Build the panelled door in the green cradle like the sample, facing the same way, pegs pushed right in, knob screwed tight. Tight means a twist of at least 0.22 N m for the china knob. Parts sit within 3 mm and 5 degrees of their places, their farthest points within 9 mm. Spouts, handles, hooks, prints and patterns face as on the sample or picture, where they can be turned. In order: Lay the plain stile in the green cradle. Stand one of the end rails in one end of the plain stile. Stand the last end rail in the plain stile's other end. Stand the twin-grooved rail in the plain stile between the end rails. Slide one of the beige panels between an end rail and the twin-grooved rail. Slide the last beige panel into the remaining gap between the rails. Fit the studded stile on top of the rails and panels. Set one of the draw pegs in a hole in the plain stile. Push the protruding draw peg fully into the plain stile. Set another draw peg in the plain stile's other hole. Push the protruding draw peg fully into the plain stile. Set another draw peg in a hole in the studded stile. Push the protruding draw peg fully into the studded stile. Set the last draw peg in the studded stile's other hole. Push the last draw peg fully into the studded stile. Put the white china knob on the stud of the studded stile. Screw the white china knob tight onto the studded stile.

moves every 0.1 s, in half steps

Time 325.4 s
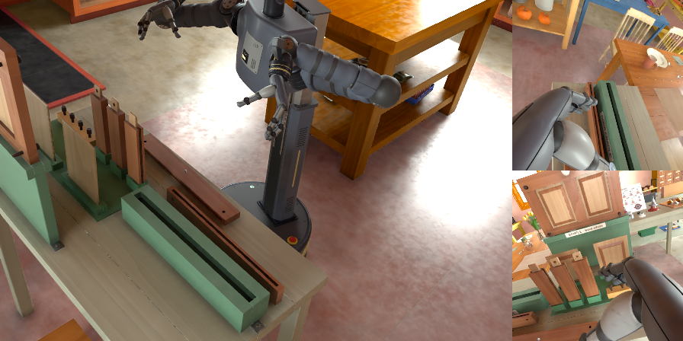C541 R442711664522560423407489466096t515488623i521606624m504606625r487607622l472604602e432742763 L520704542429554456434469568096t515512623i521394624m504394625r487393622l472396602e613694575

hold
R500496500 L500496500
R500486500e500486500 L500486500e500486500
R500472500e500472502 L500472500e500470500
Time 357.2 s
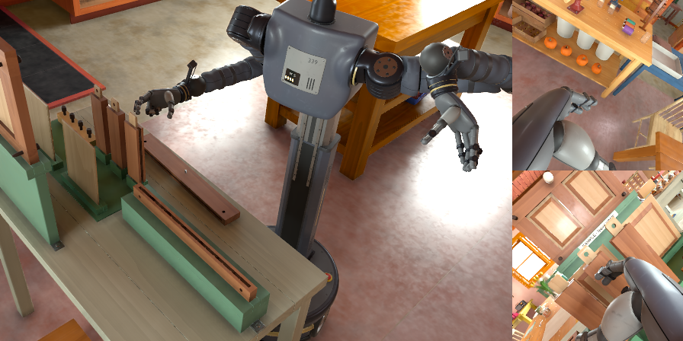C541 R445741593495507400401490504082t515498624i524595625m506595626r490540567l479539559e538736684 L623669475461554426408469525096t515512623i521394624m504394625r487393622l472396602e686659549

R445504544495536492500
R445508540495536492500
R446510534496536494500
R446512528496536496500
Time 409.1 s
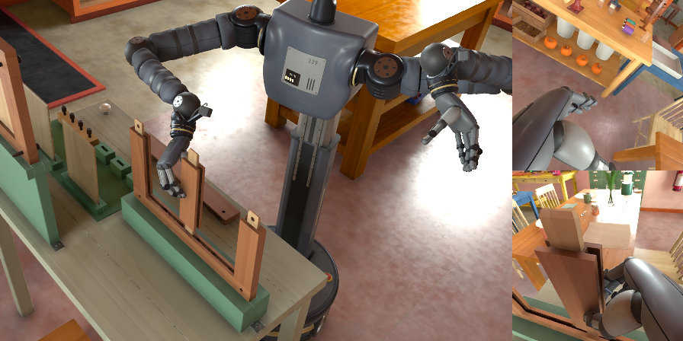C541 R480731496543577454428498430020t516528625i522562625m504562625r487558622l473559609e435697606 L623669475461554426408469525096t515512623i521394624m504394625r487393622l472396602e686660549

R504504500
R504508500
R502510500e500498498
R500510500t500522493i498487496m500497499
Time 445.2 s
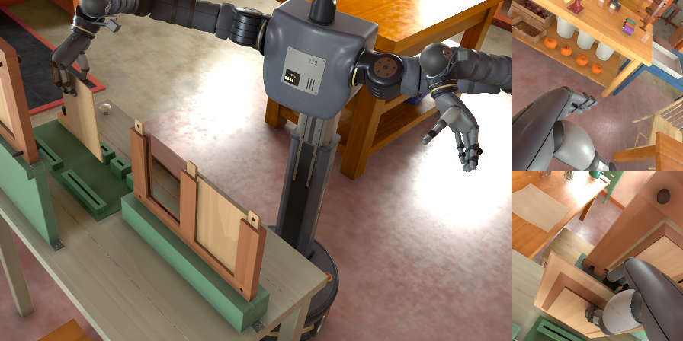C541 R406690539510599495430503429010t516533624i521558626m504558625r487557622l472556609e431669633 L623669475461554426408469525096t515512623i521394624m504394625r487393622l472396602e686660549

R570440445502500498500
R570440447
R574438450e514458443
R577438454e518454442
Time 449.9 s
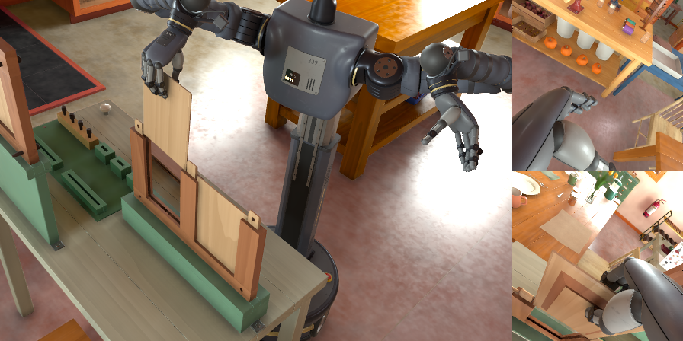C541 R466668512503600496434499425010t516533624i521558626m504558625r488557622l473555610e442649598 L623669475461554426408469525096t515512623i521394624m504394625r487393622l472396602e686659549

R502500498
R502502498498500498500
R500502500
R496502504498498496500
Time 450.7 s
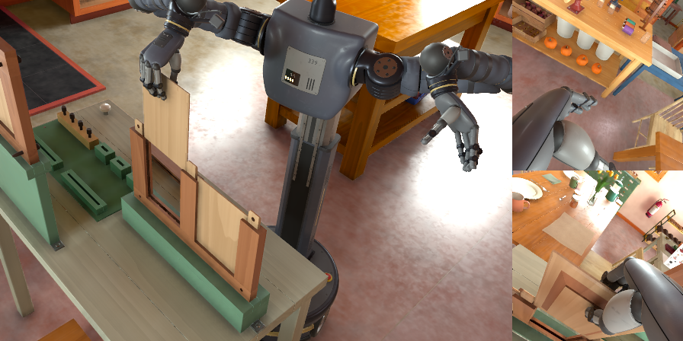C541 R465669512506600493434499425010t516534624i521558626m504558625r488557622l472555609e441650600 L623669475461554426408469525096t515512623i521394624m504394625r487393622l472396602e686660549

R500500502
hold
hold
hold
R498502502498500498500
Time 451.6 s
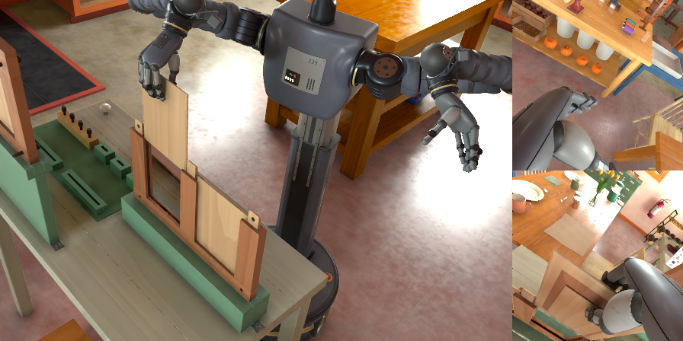C541 R465671513508599491435499424010t516534624i521559626m504558625r488557622l472555609e439652602 L623669475461555426408469525096t515512623i521394624m504394625r487393622l472396602e686660549

hold
hold
R500504500498500500500
R500512502
R498520504
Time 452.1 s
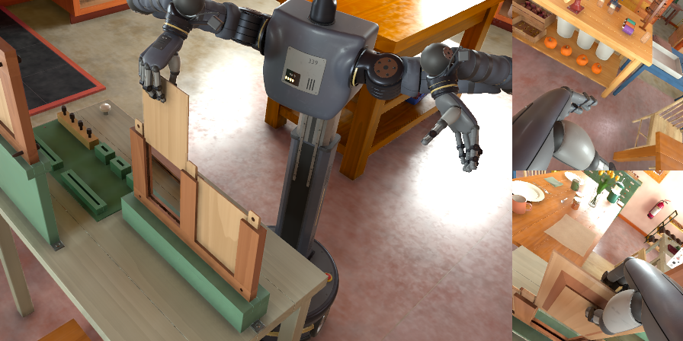C541 R465672513508599491435498424010t515534624i521559626m504558625r488557622l472556609e439653603 L623669475461555426408469525096t515512623i521394624m504394625r487393622l472396602e686660549

R498528504
R498540502498500498500
R500550500
R500560500
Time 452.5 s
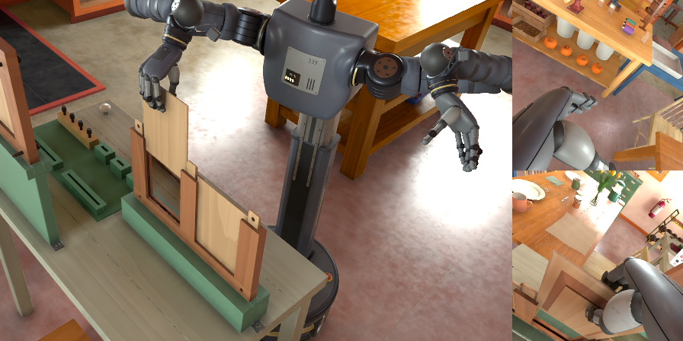C541 R465680513509599490435498424010t515534624i521559626m504558625r488557622l472556609e437657604 L623669475461555426408469525096t515512623i521394624m504394625r487393622l472396602e686660549

R500566500e491524509
R500568500
R500568500
R500568500
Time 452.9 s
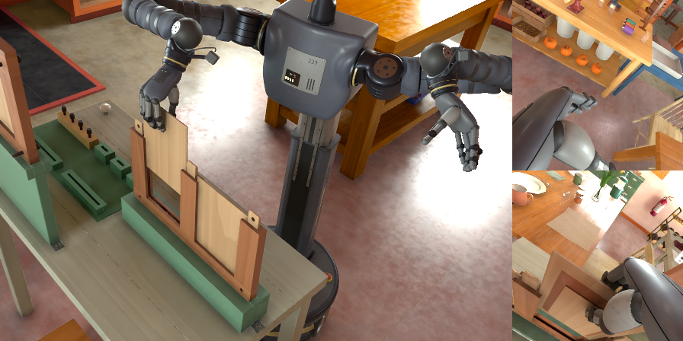C541 R465695513509599490435498424010t515534624i521559626m504558625r488557622l472556609e435663605 L623669475461555426408469525096t515512623i521394624m504394625r487393622l472396602e686660549

R502568500
R500568500
R500568502
R500564500e496524502
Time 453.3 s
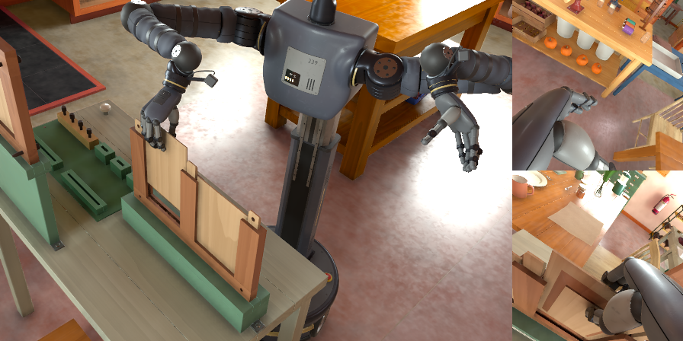C541 R465708513509599490435498424010t515534624i521559626m504558625r488557622l472556609e434670606 L623669475461555426408469525096t515512623i521394624m504394625r487393622l472396602e686660549

R500558500e498520500
R500546500e498518500
R500536502e498514502
R500524500
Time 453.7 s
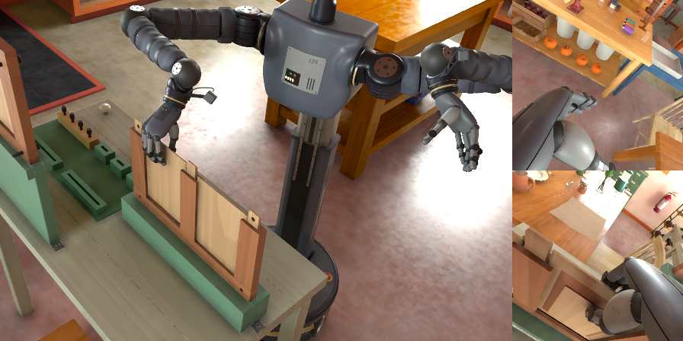C541 R465720513509599490435498424010t515534624i521559626m504558625r488557622l472556609e433674606 L623669475461554426408469525096t515512623i521394624m504394625r487393622l472396602e686659549

R502520500
R502512500
R500508500
hold
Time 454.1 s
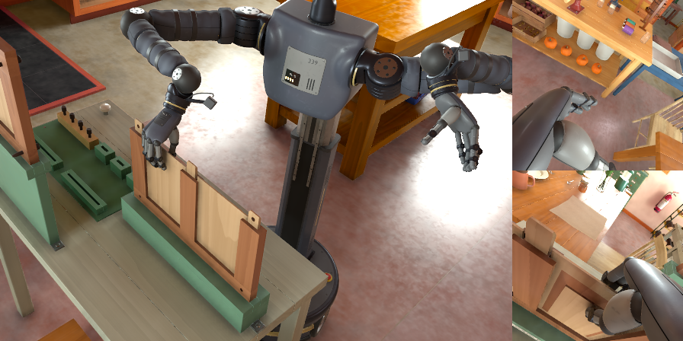C541 R465723513509599489435498424010t515534624i521559626m504558625r488557622l473556609e433676606 L623669475461554426408469525096t515512623i521394624m504394625r487393622l472396602e686660549

R500502502
hold
hold
R500500500
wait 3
R500498500r500497498l499500500
hold
hold
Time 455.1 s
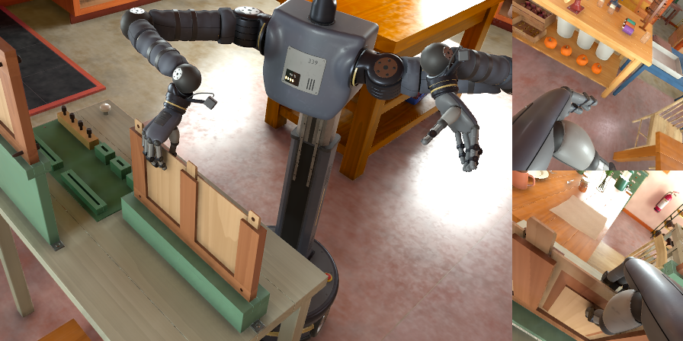C541 R465723513509599490435498424010t515534624i521559626m504558625r487556621l472556609e433676606 L623669475461554426408469525096t515512623i521394624m504394625r487393622l472396602e686660549

Rr500498499l501499500
Ri500492498r500499499
R500500500t499507498i500496499m500499500r500499500
Rt500499500i500500499m500501500r500499500l499500500
Rt500498500i500501500m500502500r500501500l499502500
Rt500498500i500503500m500503500r500503500
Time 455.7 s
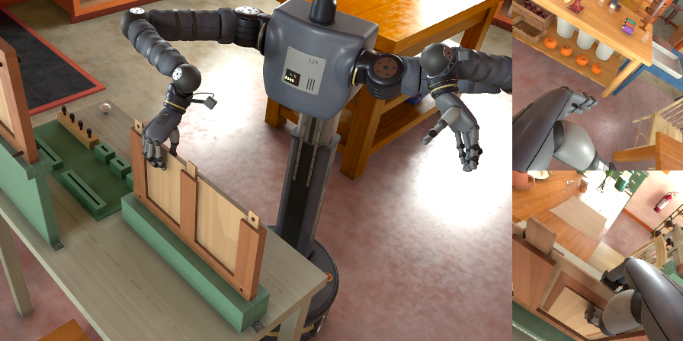C541 R465723513509599489435498424014t515531625i521560626m504560625r487557621l471556609e433676606 L623669475461554426408469525096t515512623i521394624m504394625r487393622l472396602e686660549

Rt500497500i500504500m500504500r500505500l500505500
Rt500492500i500509500m500508500r500510500l500511500
Rt500485500i500516500m500515500r500516500l500518500
Rt500479500i500521500m500520500r500520500l499521501
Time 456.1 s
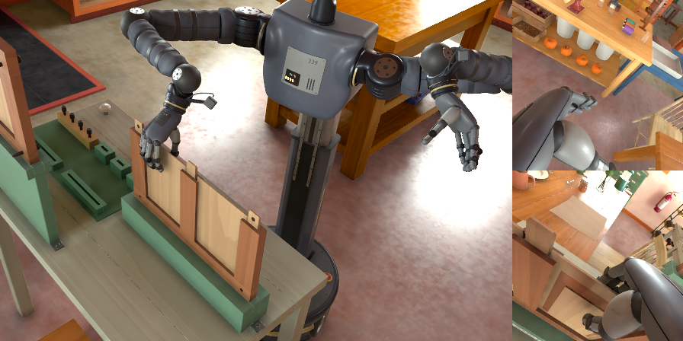C541 R465723513509599490435498424031t515524625i521570626m504569625r487568622l471568609e433676606 L623669475461554426408469525096t515512623i521394624m504394625r487393622l472396602e686660549

Rt500476499i500524499m500522500r500524500l500525498
Rt500479500i500521500m500522500r501520501l501522496
Rr500515500l502513496
Rt500494500i500505500r500508499
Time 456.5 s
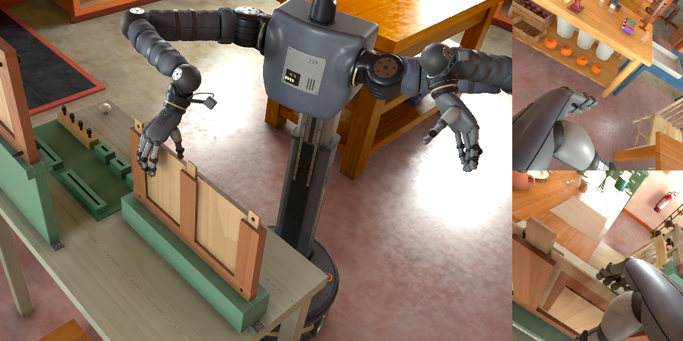C541 R465723513509599490435498424086t515496625i521598626m504597626r488596622l472596606e433676606 L623669475461554426408469525096t515512623i521394624m504394625r487393622l472396602e686660549

Ri500500499r500504499l500503499
Rl500501500
Rl500501500
hold
Rl500501500
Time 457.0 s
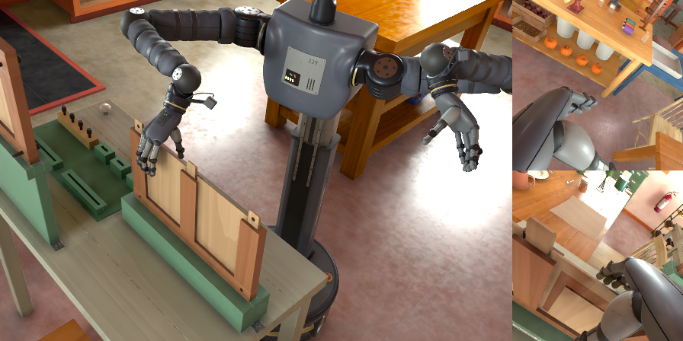C541 R465723513509599490435498424087t515496625i521598625m504598626r488598621l472598606e433676606 L623669475461554426408469525096t515512623i521394624m504394625r487393622l472396602e686660549

R500496500
R500486500
R500472500
R500456502
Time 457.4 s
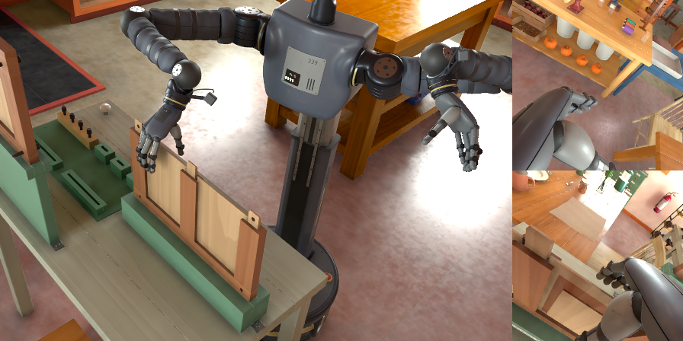C541 R465719513509599489435498424087t515496625i521598625m504598626r488598621l473597606e433675606 L623669475461554426408469525096t515512623i521394624m504394625r487393622l472396602e686660549

R502444502
R511438507
R521438516500502500500
R536448529500504500500e504466502
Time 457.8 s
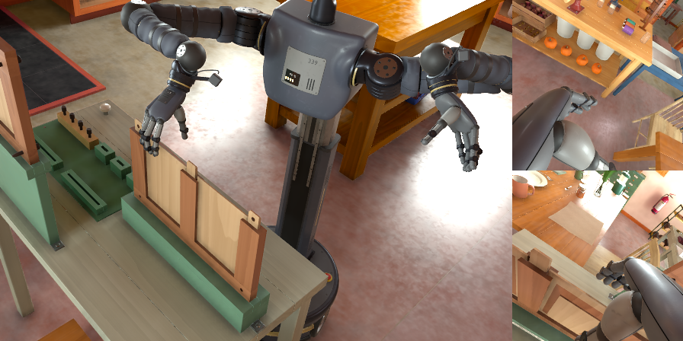C541 R468707515509599489434498425087t515496625i521598625m504598626r488598621l473597606e434670606 L623669475461554426408469525096t515512623i521394624m504394625r487393622l472396602e686660549

R551466542500506500500
R558492548500508500500
R556520548502508498500
R545550543502508498500
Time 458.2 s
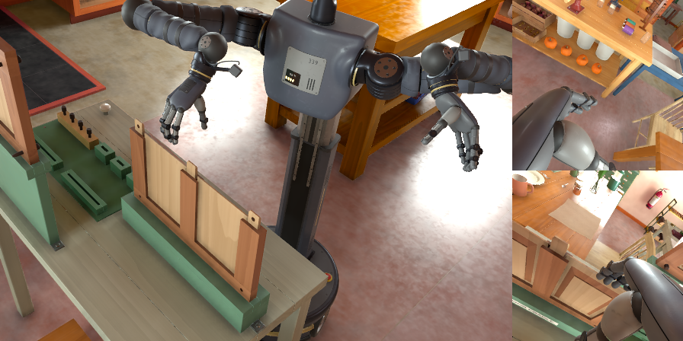C541 R480707525508599489430498429087t515496625i521598625m504598626r488598621l473597606e434666605 L623669475461554426408469525096t515512623i521394624m504394625r487393622l472396602e686660549

R531574536502506498500
R514590529502506498500e496538498
R502598526e494540506
R496598526500504498500
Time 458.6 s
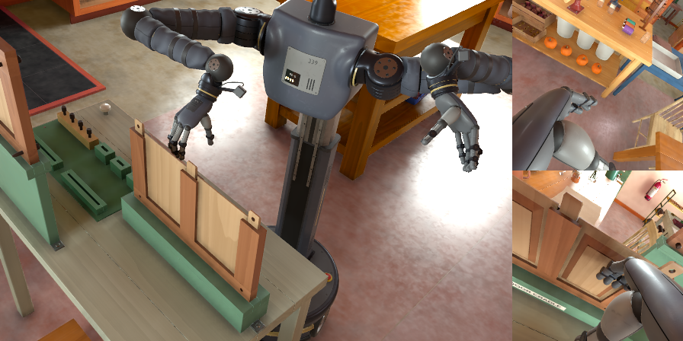C541 R482723531509599489427499431087t515496625i521598625m504598626r488598621l473597606e434673605 L623669475461554426408469525096t515512623i521394624m504394625r487393622l472396602e686660549

R492598527
R488596531
R489596535500502500500e492550531
R487592541498502498500e495544538
